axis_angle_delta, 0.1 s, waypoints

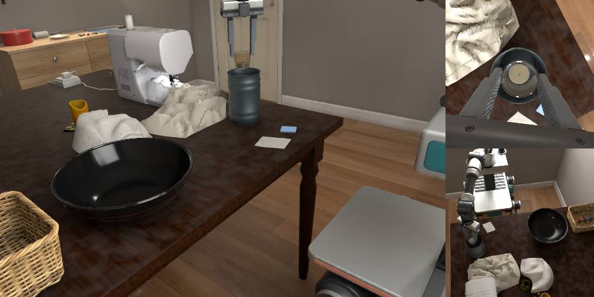R 721 -178 237, 10 -9 -99, -65 -76 0, 56. Camera -15 743 472, 61 -66 -45, -75 -66 -6

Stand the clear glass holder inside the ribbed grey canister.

position: 0.0 0.0 -7.0; rotation: 0.45 0.89 0.09 0.5; gripper: 4.9
